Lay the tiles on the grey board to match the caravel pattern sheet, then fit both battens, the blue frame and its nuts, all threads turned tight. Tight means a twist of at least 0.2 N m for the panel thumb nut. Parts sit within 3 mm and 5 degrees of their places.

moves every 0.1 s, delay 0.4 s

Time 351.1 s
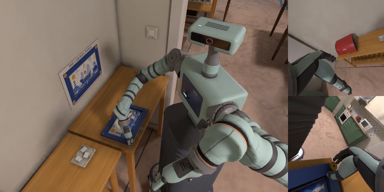C544 R476762423499600500531500405035t513515604i518563606m503563605e496711510 L514629303500600500595500531080t513510603i518411604m503410605e598626306

Rt500504500i500493500m500495500
R501499501t500499500i500498499m500495500
Rm500495500
Rm500495500
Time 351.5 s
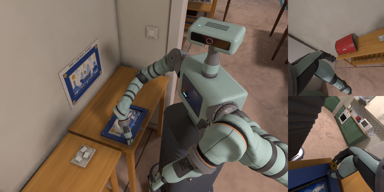C544 R476762423500600500531500405024t513520604i518556606m503557605e495711510 L514629303500600500595500531080t513510603i518411604m503410605e598625306

Rt500509498i499492498m500499499
Rt501520495i499485496m501495497
Rt503529489i499479492m501492495
R500499501500504500500t502523493i499483494m501493497
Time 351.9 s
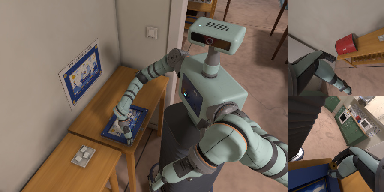C544 R476762423500600500531500405021t513519605i518554606m503552606e495711510 L514629303500600500595500531080t513510603i518411604m503410605e598625306

R501499502501524499500t502521493
R501500502501545499500t502524492i496483493m500493497e528518513
R501500502500554500500t504522492i498483493
R500499502500556501500t508525491i499482492m500490495e550536492
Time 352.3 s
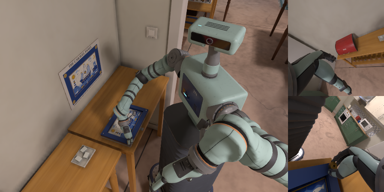C544 R476762423500600500530500405016t513522604i520551606m503551605e496711510 L514629303500600500595500531080t513510603i518411604m503410605e598625306

R498499502500557501500t511527490i499481492m501488495
R498499502500554501500t513528489i497482492m501486494
R499498502500535501500t516527489i494483492
R500498502501514501500i493483492
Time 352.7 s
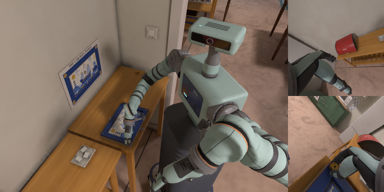C544 R477762422501600501466501406016t506523604i519550606m503553606e506718514 L515629303500600500595500531080t513510603i518411604m503410605e598626306

Rt519526489i492482491
Rt520526489i491481490
hold
Rt522526489
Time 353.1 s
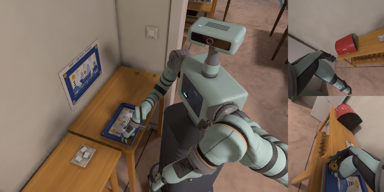C544 R476762423501600500418501443011t503526603i525547605m504551605e525731503 L514629303500600500595500531080t513510603i518411604m503410605e598625307

Rt512514496i496488495m500494497
Rt499501500i501499500m501500500
Rt495501499i501500500m501500500
Rt496500499i501501500m500501500
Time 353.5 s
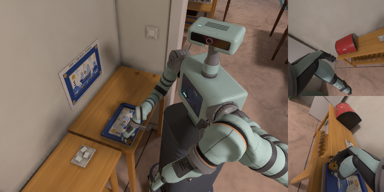C544 R476762423501600500417501444013t504525603i521550606m504551605e526731502 L514629303500600500595500531080t513510603i518411604m503410605e598625307

Rt499500499i500501499m500501499
Rt499499499i500502499m500501499
Rt504493500i500510499m500508499
Rt506491501i498514499m500511499
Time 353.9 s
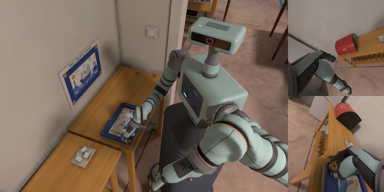C544 R476762423501600500417501444017t505523604i523551606m504554606e526731502 L514629303500600500595500531080t513510603i518411604m503410605e598625307

Rt507494501i496510500m500508500
Rt505498501i496503500m500502500
R501499501499489500500t503500501m500499501
R501499501499471500500t502500501
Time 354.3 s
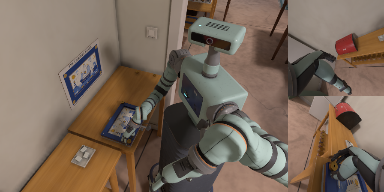C544 R476762423501600500417501444027t505519603i523558605m504559605e527731502 L514629303500600500595500531080t513510603i518411604m503410605e598625307

R501499501500458500500i499499500
R500499502500454500500
R499498502499465499500
R499498502499484499500
